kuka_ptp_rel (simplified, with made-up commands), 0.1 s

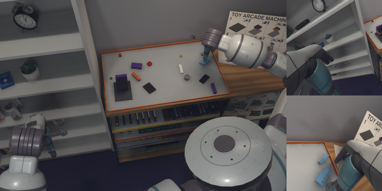R joints 129 68 -83 109 56 -106 97, 738 -472 89, 1 0 -100, 44 -90 1, 44, tips 21 13 153, 22 102 155, 9 54 93. L joints 52 91 22 120 91 -90 31, 561 473 274, 0 0 -100, -100 0 0, 119, tips 21 14 152, 30 -130 154, 6 -130 154. Torso joints 270. Camera 28 340 1183, 49 -26 -83, -47 -88 0

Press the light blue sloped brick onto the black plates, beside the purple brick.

R: PTP_REL {A1 0.39, A2 -0.67, A3 -0.31, A4 -0.54, A5 0.28, A6 -1.33, A7 1.99}
R: GRIP(44.7)
L: PTP_REL {A1 0.04, A2 0.13, A3 0.05, A4 -0.04, A5 0.12, A6 0.02, A7 0.01}
SET_torso({t1 -0.9})
